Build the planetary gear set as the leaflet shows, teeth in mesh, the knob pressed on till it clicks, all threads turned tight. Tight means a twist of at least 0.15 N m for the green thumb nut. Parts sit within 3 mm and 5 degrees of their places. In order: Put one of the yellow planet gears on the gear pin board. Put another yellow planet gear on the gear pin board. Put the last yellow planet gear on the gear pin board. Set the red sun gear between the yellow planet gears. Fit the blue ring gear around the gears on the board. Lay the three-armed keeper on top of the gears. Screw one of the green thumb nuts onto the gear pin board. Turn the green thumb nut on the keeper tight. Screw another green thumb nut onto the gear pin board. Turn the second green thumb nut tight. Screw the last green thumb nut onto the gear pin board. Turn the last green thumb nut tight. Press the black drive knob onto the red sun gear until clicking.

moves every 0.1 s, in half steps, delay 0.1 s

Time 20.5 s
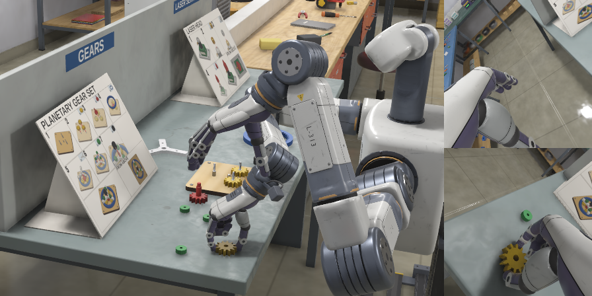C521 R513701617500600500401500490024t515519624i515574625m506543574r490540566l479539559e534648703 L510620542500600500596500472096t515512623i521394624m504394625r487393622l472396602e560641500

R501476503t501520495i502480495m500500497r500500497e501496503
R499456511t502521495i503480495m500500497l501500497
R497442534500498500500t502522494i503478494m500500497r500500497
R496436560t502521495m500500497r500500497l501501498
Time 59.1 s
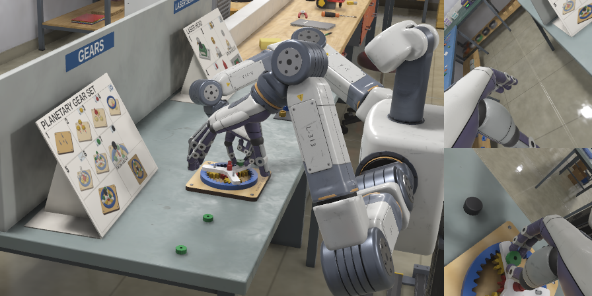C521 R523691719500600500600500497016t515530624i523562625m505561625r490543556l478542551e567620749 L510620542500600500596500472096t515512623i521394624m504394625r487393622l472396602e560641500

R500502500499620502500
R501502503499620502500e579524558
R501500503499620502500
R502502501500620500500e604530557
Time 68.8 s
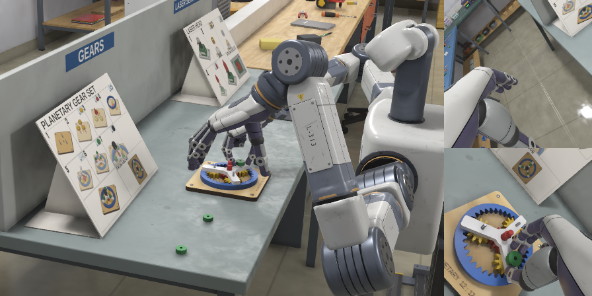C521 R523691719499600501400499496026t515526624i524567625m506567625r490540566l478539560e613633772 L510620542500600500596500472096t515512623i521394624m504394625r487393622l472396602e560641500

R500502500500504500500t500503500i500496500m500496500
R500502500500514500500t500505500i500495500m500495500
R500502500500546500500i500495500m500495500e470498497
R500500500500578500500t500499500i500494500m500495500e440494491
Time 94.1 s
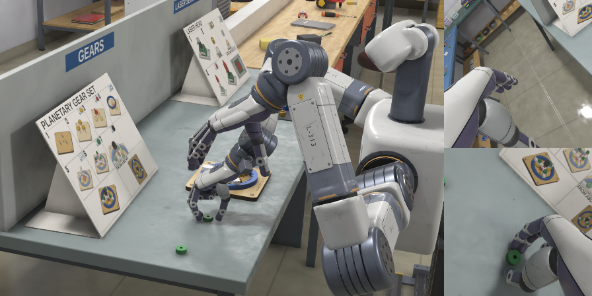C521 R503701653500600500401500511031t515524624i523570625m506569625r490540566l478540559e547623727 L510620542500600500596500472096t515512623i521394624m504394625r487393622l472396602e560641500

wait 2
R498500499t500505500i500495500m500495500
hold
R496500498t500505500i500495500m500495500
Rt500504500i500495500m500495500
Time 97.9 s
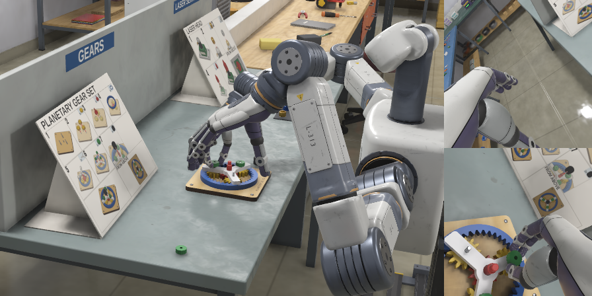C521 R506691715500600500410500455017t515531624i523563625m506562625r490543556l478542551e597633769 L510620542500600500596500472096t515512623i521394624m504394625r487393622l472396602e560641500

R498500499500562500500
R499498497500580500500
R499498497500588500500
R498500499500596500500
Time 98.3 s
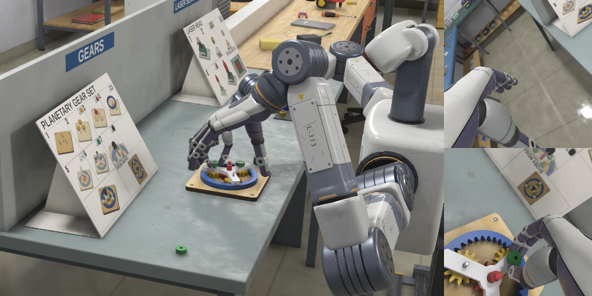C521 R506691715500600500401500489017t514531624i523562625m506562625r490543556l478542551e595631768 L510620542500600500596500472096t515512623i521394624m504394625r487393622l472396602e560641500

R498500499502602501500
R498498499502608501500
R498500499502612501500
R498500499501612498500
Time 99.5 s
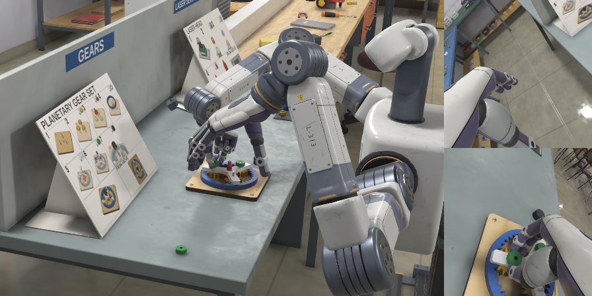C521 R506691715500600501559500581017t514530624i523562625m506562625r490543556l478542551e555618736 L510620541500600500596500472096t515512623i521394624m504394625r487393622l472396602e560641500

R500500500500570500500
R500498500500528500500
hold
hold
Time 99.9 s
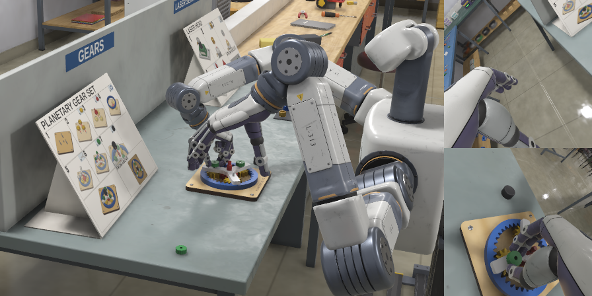C521 R506691715500600501591500541017t514530624i523562625m506562625r490543556l478542551e552622735 L510620542500600500596500472096t515512623i521394624m504394625r487393622l472396602e560641500

hold
Rt501509498i499496499m500496499
R500496500500492500500t500501500i500499500m500499500
R500492500500454500500t500498500i500502500m500502500e506480496
R500490500500410500500t500497500i500503500m500503500e517466502
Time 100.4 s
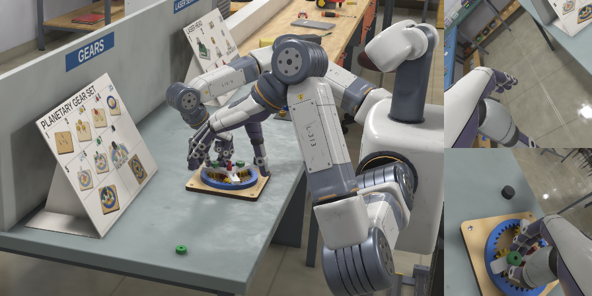C521 R506691715500600501591500541017t514530624i523563625m506562625r490543556l478542551e552622735 L510620542500600500596500472096t515512623i521394624m504394625r487393622l472396602e560641500

R501490498500386500500e527464513
R501492498500380500500e536468526
R500496500500380500500m500502500r500498502l500499501e546474538
R499498502500382500500t501500500i500501500r500498506l501497503
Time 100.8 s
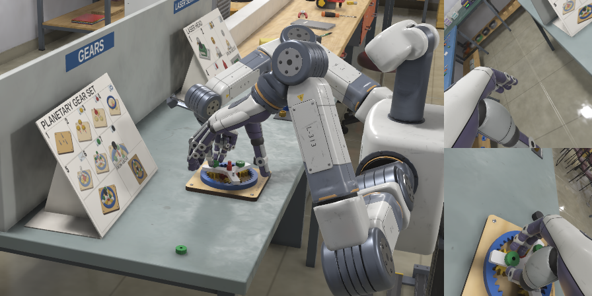C521 R505689714500600500548500587023t514527624i523566625m506565626r490543556l478542551e557615737 L510620541500600500596500472096t515512623i521394624m504394625r487393622l472396602e560641500

R502500501500382500500r500500505l500499503
R503500499500380500500r500499503l501499505e577498566
R502500501500380500500r500500502l500499504
R500500500500382500500r500500502l500500503
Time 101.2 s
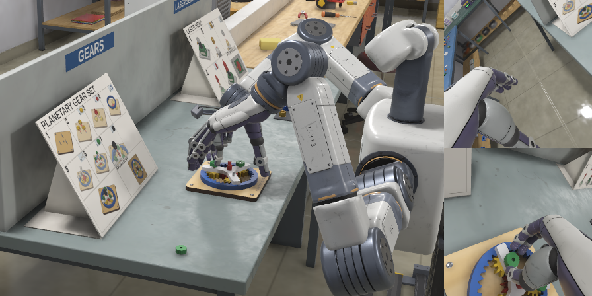C521 R505689714500600500455500589025t515527624i523566625m506567626r490541561l478540555e571613749 L510620542500600500596500472096t515512623i521394624m504394625r487393622l472396602e560641500

R500504500500386500500r500500502l500500502e593536569
R499506502497388501500r500500502
R501508503497402501500r500500502
R500508504497416501500r500500502e551530529
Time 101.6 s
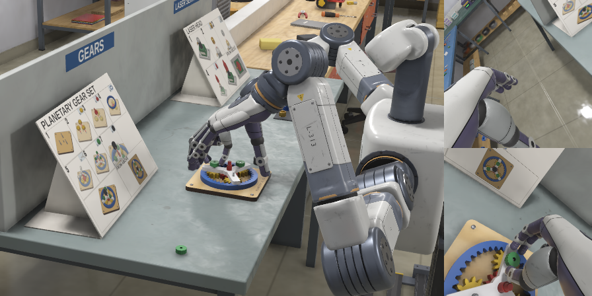C521 R506690714500600501404500527025t515527624i523567625m506567626r490541564l478540558e589619762 L510620542500600500596500472096t515512623i521394624m504394625r487393622l472396602e560641500

R499508502497424501500l501499501e532522517
R496504503497446501500e517516510
R496504503499474502500
R499502502
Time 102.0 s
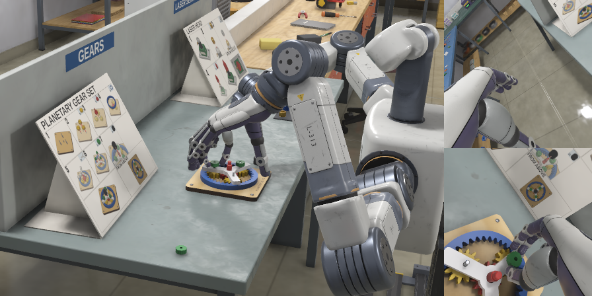C521 R506691714500600500403500474025t515527624i523567625m506567626r490541565l479539559e596624766 L510620542500600500596500472096t515512623i521394624m504394625r487393622l472396602e560641500

hold
hold
hold
R500500500498504499500t500502500i500498500m500497500
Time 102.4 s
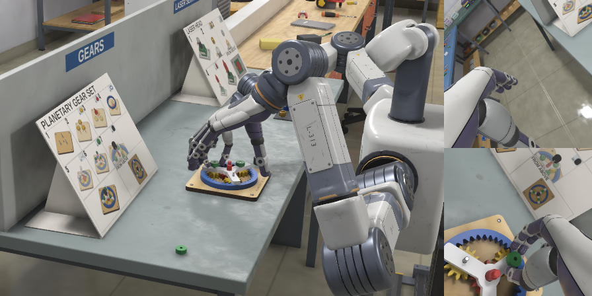C521 R505691714499600500404499472025t515527624i523567625m506567626r490541566l479539560e596625767 L510620542500600500596500472096t515512623i521394624m504394625r487393622l472396602e560641500

R500500500501512498500t500505500i500496500m500494500e498512504
R502502501501538498500i500495500e490520502
R500502500500564500500t501500500i500495500m500494500e477522498
R500502500500584500500t501503499i500499499m500497498
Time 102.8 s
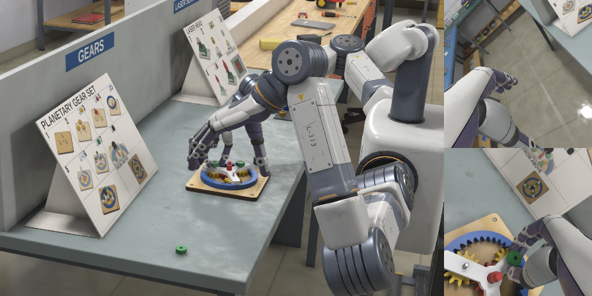C521 R506691715500600500401500490020t514529625i524564626m506563626r490541566l479539560e596627767 L510620542500600500596500472096t515512623i521394624m504394625r487393622l472396602e560641500

R500500500500596500500t502510497i499497498m500495497r500500499l500501498
R500500500500606500500t502517495i499495498m500493496r500500497l500500497
R498500499500614500500t502517495i499493498m500492497
R498500499503618499500i499492498r500500497l501500497
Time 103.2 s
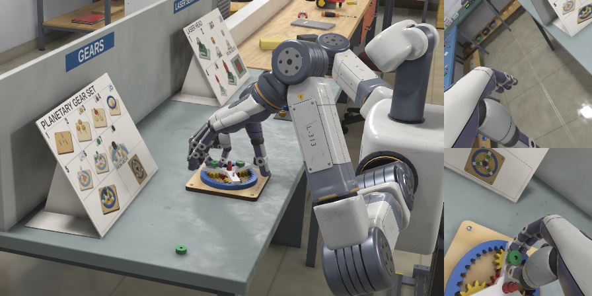C521 R506691715500600499417500556017t515530624i523563625m506562625r490540564l479539557e585626763 L510620542500600500596500472096t515512623i521394624m504394625r487393622l472396602e560641500

R498500499503620499500r500500497e402480426
R498500499501622498500l501501498
R500500500501622498500i499494498r499500497l500500498e426474422
R500500500499622497500e440464422
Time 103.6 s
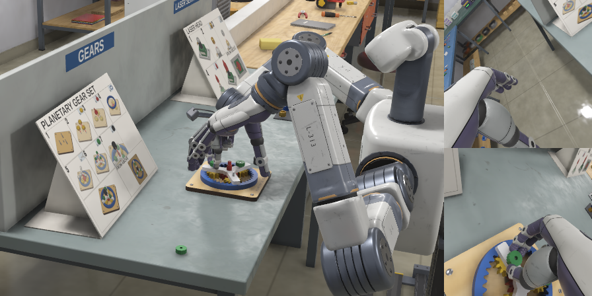C521 R506692714499600500488500599017t514530624i524562625m506562625r491540560l479540555e566622749 L510620541500600500596500472096t515512623i521394624m504394625r487393622l472396602e559641500

R500498500501622498500r500501497l500500498
R500498500501620498500e462504455
R499500502498620499500
R499500502500608500500r499501498l500501499
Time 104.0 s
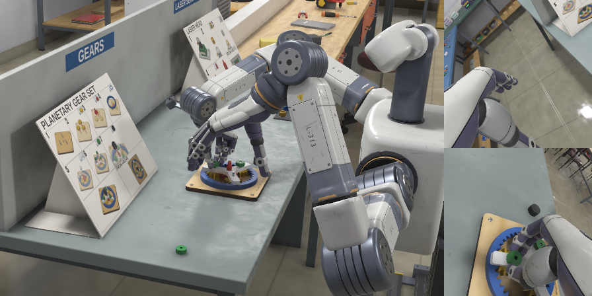C521 R506691714500600501560500580017t515530624i524562625m506562625r490541558l479540553e555619737 L510620541500600500596500472096t515512623i521394624m504394625r487393622l472396602e560641500

R500498500500568500500
hold
Rr500502499l500501499
hold
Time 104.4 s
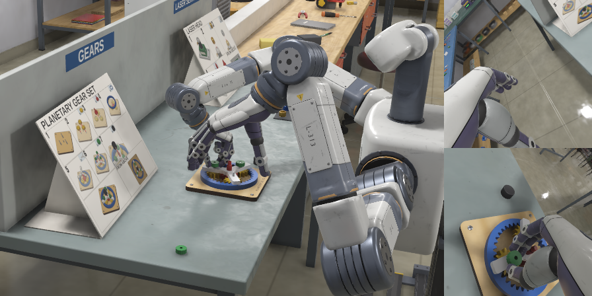C521 R506691714500600501591500540017t514530624i524562625m506562625r490542556l478541551e552623735 L510620542500600500596500472096t515512623i521394624m504394625r487393622l472396602e560641500

hold
Rt501507498i499497499m500496498r500499500
Rt500499500i500501500m500501500l500499501
R500494500500470500500t500498500i500502500m500502500e504486497
R500490500500424500500t500497500i500503500m500503500
R500488500500392500500e522462506
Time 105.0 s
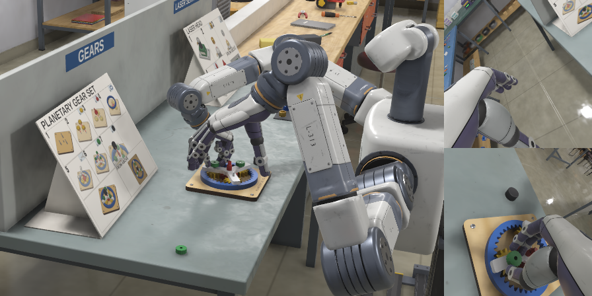C521 R505691715500600500585500553021t514528624i524564625m506564626r490542556l478541551e553622735 L510620542500600500596500472096t515512623i521394624m504394625r487393622l472396602e560641500

R502492501500382500500t500499500
R502496501500382500500m500502500r500499502l501500502
R500500500500382500500r500499503l501498503
R500500500500382500500i500501500r500499507l501499505e562484552
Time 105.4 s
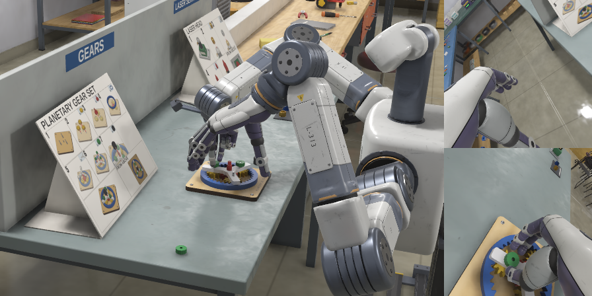C521 R506689715500600500527500596024t514527624i524566625m506566626r490542556l478541552e559615739 L510620541500600500596500472096t515512623i521394624m504394625r487393622l472396602e560641500

R500500500500380500500t501500500r500499506l500499503
R502500501500380500500l500500502
R502500501500380500500r500500502l500500502e593518574
R502502501499384502500r500500502
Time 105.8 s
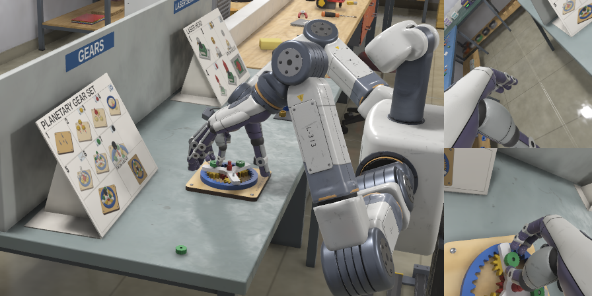C521 R506689714500600500436500577025t515527624i524567625m506567626r490540563l478539556e573615751 L510620541500600500596500472096t515512623i521394624m504394625r487393622l472396602e560641500

R500504500497388501500r500500502l501500502
R499506502497396501500l501500502
R498506504499408502500r500500501e558530532
R499508502499420502500
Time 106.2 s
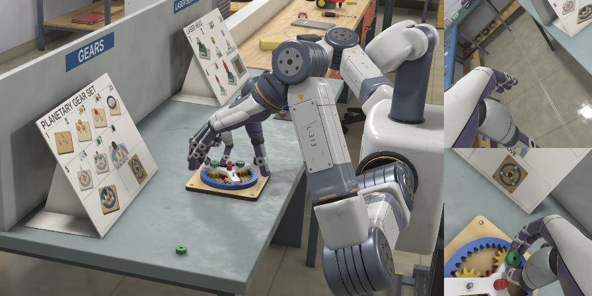C521 R506690714500600500400500509025t515527624i524567625m506567626r490540566l479539559e591622764 L510620542500600500596500472096t515512623i521394624m504394625r487393622l472396602e560641500

R497506501497434501500
R497504501497464501500
hold
hold
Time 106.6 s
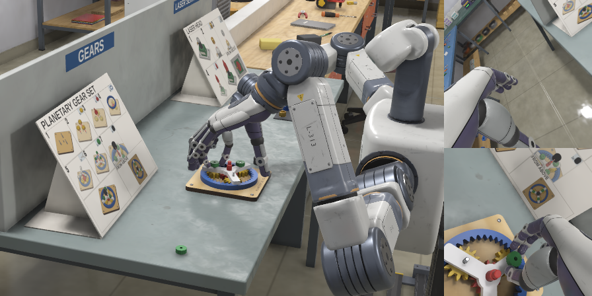C521 R506691714499600500404499472025t515527624i524567625m506567626r490540566l479539560e596625767 L510620542500600500596500472096t515512623i521394624m504394625r487393622l472396602e560641500

hold
R499500502500504500500t500504500i500497500m500494499
R501500503501512498500
R502500501501538498500t500499500i500497500m500495500e491510500
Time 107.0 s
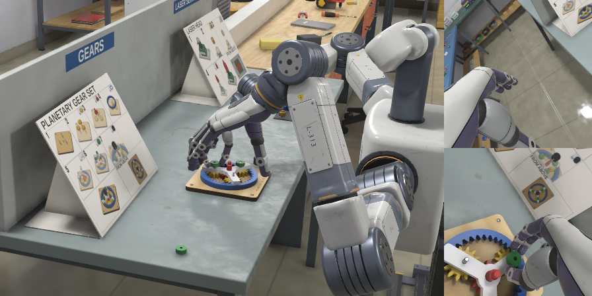C521 R506691715499600500403499474022t515528624i524565625m506564625r490540566l479539560e596625767 L510620542500600500596500472096t515512623i521394624m504394625r487393622l472396602e560641500

R501502498500564500500i500496500m500501500e479526501
R500502500500582500500t500505499i500499500m500498499
R500500500500596500500t501512498i499497499m500495498r500500497l500500498
R500500500500606500500t501518495i499494498m500492497
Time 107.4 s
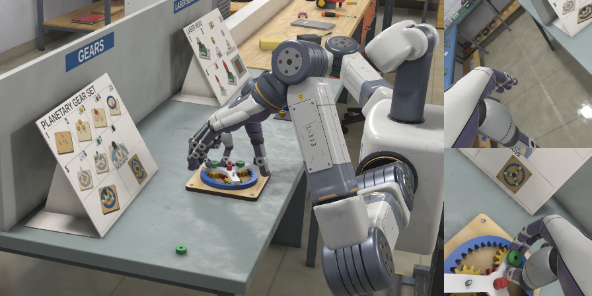C521 R506691715500600500402500521020t515529624i524564625m506563625r490540566l479539560e592628766 L510620542500600500596500472096t515512623i521394624m504394625r487393622l472396602e560641500

R498500499500614500500r500500497l501500497
R498500499501618498500t502516495i499492497m499491497r500500497l501501497
R497500501501620498500r500500497
R497500501501620498500i498493498r500500497l500500498e413484427
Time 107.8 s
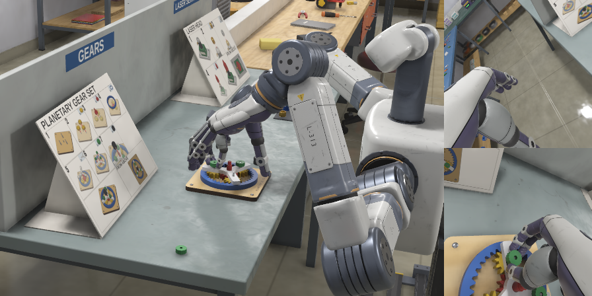C521 R506691715499600499448500585017t514530624i524563625m506562625r490540562l479540556e575624757 L510620541500600500596500472096t515512623i521394624m504394625r487393622l472396602e560641500

R500500500501620498500m500493497r500500497l500500498e426472422
R500500500501622498500e438466421
R499500502501622498500r500501497l500501498e448482433
R499500502501620498500
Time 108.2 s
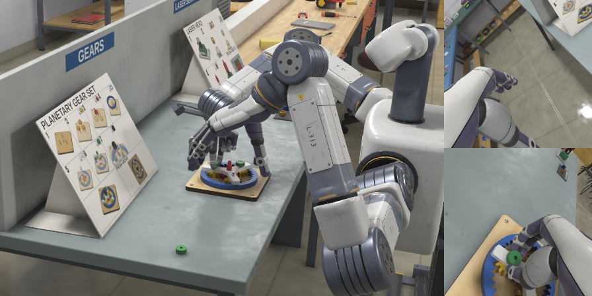C521 R506692714499600500530500595017t515530624i523563625m506562625r490540559l479540553e559619742 L510620541500600500596500472096t515512623i521394624m504394625r487393622l472396602e560641500

R499500502500622500500e468524474
R499500502498612499500r499501499l500501499
R499500502498570499500
hold
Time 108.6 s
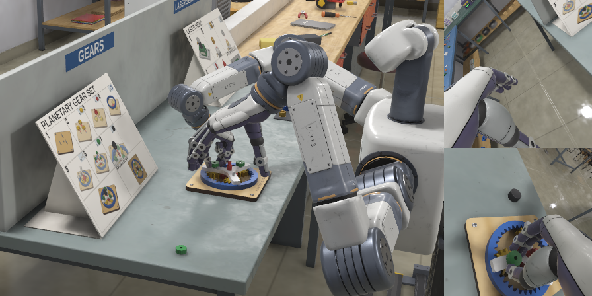C521 R506692715500600501589500545017t514530624i523563625m506562625r490541557l478541552e553622735 L510620541500600500596500472096t515512623i521394624m504394625r487393622l472396602e560641500

Rr500501499l500501499
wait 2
Rt501508498i500497499m500497499
R499498502t500499500i500501500m500501500r500499501l500499501
R499494502500472500500t500498500i500503500m500502500
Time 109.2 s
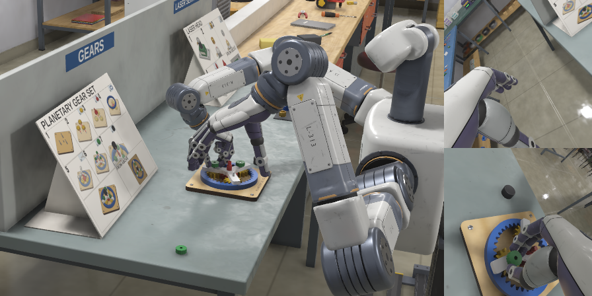C521 R506692715500600501591500541017t514530624i523563625m506562625r490542556l478542551e552623736 L510620541500600500596500472096t515512623i521394624m504394625r487393622l472396602e560641500

R502490501500426500500t500498500m500502500e513474502
R501490498500392500500i500501500e522464509
R501492498500382500500e532466520
R500496500500382500500e542472533
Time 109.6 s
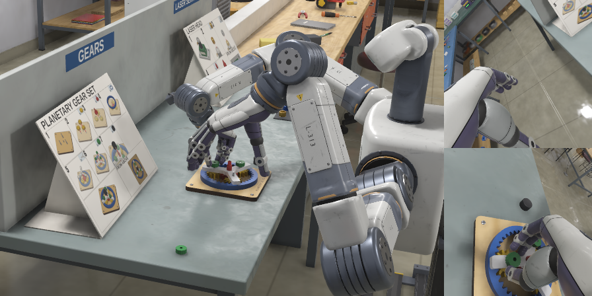C521 R506690715500600500564500577023t514527624i523565625m506564625r490541557l478541552e555619736 L510620542500600500596500472096t515512623i521394624m504394625r487393622l472396602e560641500

R500498500500380500500i500501500m500502500r500499502l501499502
R502500501500380500500t501499500r500501504l501498503
R502500501500382500500m500502500r500499506l500499502e574494562
R500500500500382500500r500499503l501498503
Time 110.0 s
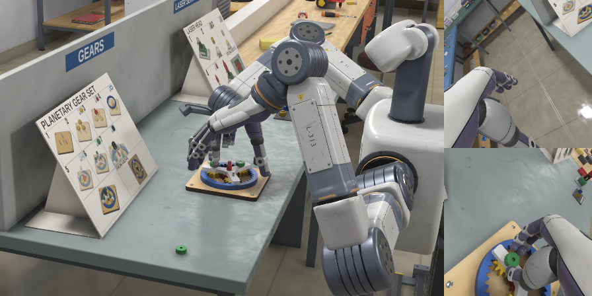C521 R505690715500600500484500599024t514527624i523566625m506566625r490541559l478540553e565615745 L510620542500600500596500472096t515512623i521394624m504394625r487393622l472396602e560641500

R500500500500382500500i500501500r500500502l501498503
R502502501498384499500r500500502e595530570
R501504503497388501500
R499506502499396502500r500500502l500500501
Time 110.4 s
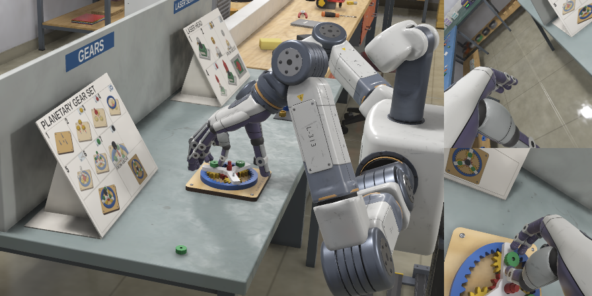C521 R506690714500600501421500562025t515526624i523567625m506567625r490540563l479538557e583618759 L510620541500600500596500472096t515512623i521394624m504394625r487393622l472396602e560641500

R499508502499408502500r500500502
R499508502497420501500r500500502l500501501
R497506501497434501500e523516511
R497504501497464501500l500501501
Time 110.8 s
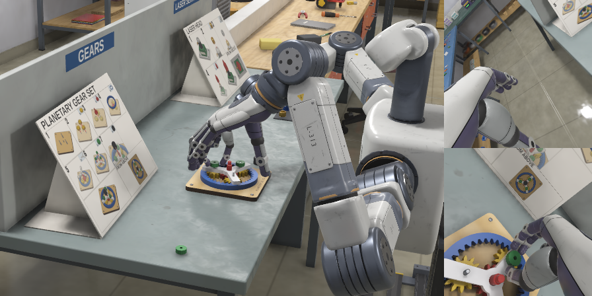C521 R506691714500600501401500488025t515526624i523567625m506567625r490540565l479538558e595625766 L510620542500600500596500472096t515512623i521394624m504394625r487393622l472396602e560641500

hold
Rl500500501
hold
Rt500503500i500498500m500497500
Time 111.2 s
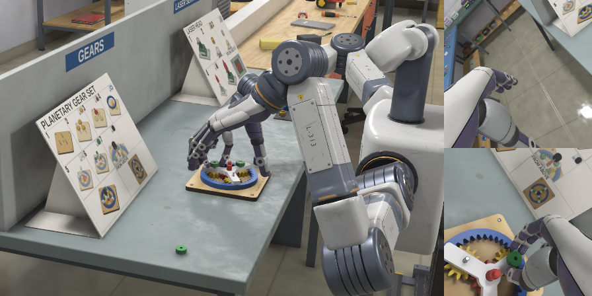C521 R506691714499600500404499472025t515526624i523567625m506567625r490540566l478539559e596626767 L510620542500600500596500472096t515512623i521394624m504394625r487393622l472396602e560641500

R499500502500502500500t500504500i500497500m500495500
R501500503500508500500
R502500501500532500500t500499500i500497500m500495500e495512502
R500500500501560498500i500497501m501500500e481526502
R500500500501580498500t500505499i500499500m500498499e462526495
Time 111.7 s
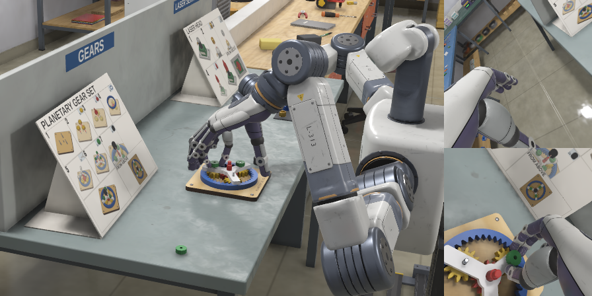C521 R506691715500600500402500482020t515528624i523565625m506563626r490540566l478539559e596626767 L510620542500600500596500472096t515512623i521394624m504394625r487393622l472396602e560641500

R500502500500596500500t501512497i499497498m500495497r500500497l501501498
R500500500500608500500t501518495i499494497m499491496l501501497
R498500499500614500500i499493498r500500497
R498500499500618500500t501515496r500500497l501500498e399468434
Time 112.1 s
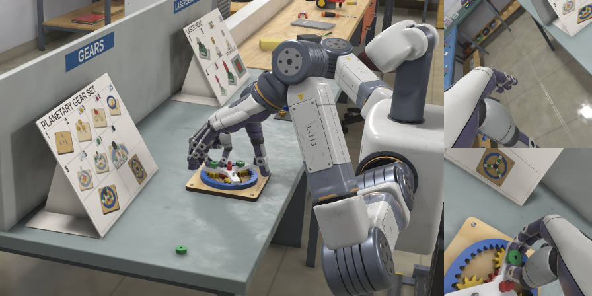C521 R506692715500600499411500546018t515530624i523564625m506562625r490540564l479539558e585628764 L510620542500600500596500472096t515512623i521394624m504394625r487393622l472396602e560641500

R497500501503622499500r500500497l500500498
R497500501503620499500r500500497l500500498e410478423
R500500500501620498500t502516495r500500497l500500498e427466421
R499500502501622498500e440464422
